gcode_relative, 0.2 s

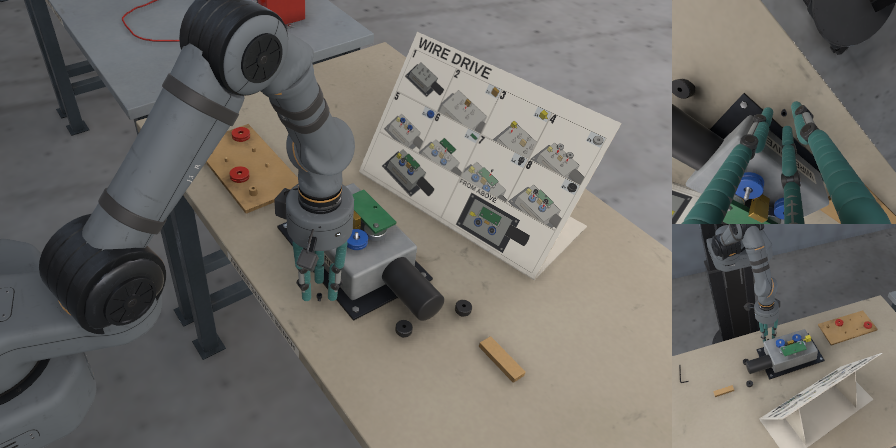R 530 18 36, -1 0 -100, -100 1 1, 34. Base. Camera 161 -584 877, 39 60 -70, 84 -54 2

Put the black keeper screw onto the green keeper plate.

G91 G1 X-0.3 Y0.6 Z-10.7 A0.0 B0.2 C0.1 S33.9
